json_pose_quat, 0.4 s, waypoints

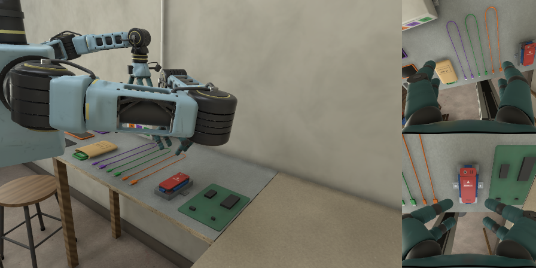R 421 -90 144, 1 -2 -100, 29 -96 2, 48, tips 19 -32 116, 19 32 115, -19 32 116, -19 -32 116. L 458 210 254, 0 0 -100, 0 -100 0, 112, tips 19 66 131, 19 -66 131, -19 -66 131, -19 66 131. Base. Camera 5 -716 474, 61 72 -34, 78 -63 6
{"right": {"position": [0.421, -0.090, 0.144], "rotation": [0.009, 0.989, 0.145, 0.005], "gripper": 0.048, "thumb": [0.019, -0.032, 0.116], "index": [0.019, 0.032, 0.115], "middle": [-0.019, 0.032, 0.116], "ring": [-0.019, -0.032, 0.116]}, "left": {"position": [0.458, 0.210, 0.254], "rotation": [0.000, 1.000, 0.000, -0.001], "gripper": 0.112, "thumb": [0.019, 0.066, 0.131], "index": [0.019, -0.066, 0.131], "middle": [-0.019, -0.066, 0.131], "ring": [-0.019, 0.066, 0.131]}, "base": [0.000, 0.000, 0.000]}

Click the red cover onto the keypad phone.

{"right": {"position": [0.421, -0.090, 0.148], "rotation": [0.009, 0.989, 0.145, 0.004], "gripper": 0.047, "ring": [-0.019, -0.032, 0.115]}, "left": {"position": [0.459, 0.210, 0.253]}}
